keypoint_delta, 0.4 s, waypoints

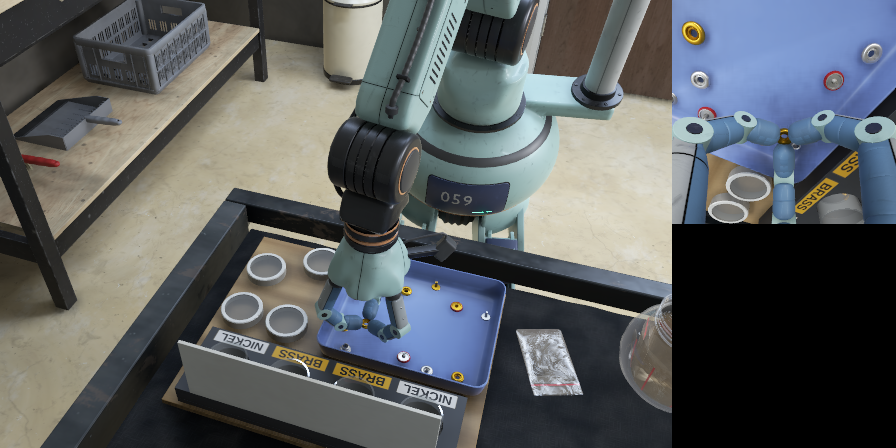R 38 631 528, 0 100 0, -31 -1 -95, 10, tips 0 -12 132, 11 6 132, -11 7 132. Base. Camera 668, 0 66 75, 100 0 0

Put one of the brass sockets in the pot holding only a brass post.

R440480450497500491503500509t500504498i493497496m506496496 B500500500
